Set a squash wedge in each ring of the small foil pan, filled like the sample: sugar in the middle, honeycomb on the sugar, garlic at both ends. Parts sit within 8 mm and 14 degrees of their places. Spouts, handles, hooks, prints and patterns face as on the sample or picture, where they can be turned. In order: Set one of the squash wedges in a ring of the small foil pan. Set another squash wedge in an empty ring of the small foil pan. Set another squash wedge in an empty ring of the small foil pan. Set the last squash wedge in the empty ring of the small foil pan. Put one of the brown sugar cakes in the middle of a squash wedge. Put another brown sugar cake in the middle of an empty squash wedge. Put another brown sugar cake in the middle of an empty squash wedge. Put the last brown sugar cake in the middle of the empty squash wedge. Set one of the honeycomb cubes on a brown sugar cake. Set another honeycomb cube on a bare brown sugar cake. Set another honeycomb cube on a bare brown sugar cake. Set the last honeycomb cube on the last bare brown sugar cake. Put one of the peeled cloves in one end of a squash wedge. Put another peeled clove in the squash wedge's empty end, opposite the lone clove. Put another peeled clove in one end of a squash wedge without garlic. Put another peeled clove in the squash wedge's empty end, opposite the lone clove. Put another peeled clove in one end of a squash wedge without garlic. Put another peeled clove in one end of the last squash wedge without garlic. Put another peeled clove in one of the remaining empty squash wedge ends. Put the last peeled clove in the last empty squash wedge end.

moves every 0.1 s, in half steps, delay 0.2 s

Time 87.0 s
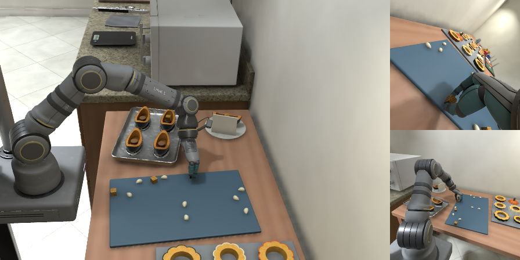C535 R509714497500600500514500401007t513525605i513552606m506537562e434634505

hold
Rm500500497
R500498498
R500488498
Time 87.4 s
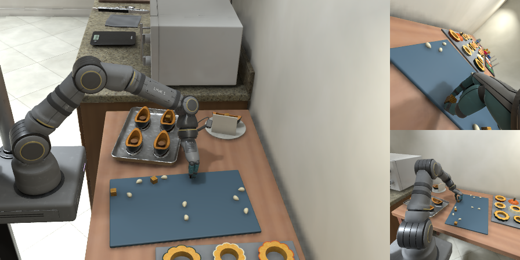C535 R509714497500600500514500401006t513525604i513551606m506537560e434634505

R498474500500498500500
R496456504500490500500
R493444512500480500500
R478442535500470500500
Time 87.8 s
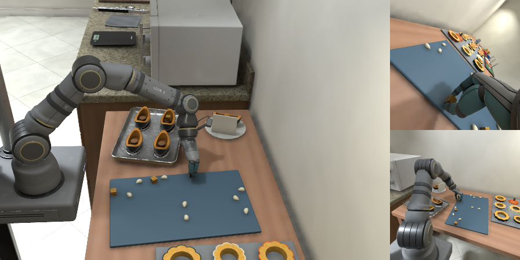C535 R509713496500600500514500401006t513526604i513551606m506537558e433633504

R463448560500464500500
R450464579500460500500
R445482587500458500500
R445494591500456500500
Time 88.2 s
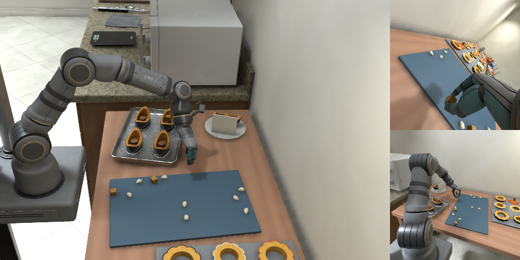C535 R506703502500600500531500405006t513526604i513551606m506537558e426627503

R445500591500458502500
R443500591500458502500
R443500591500458502500
R443500593502458500500
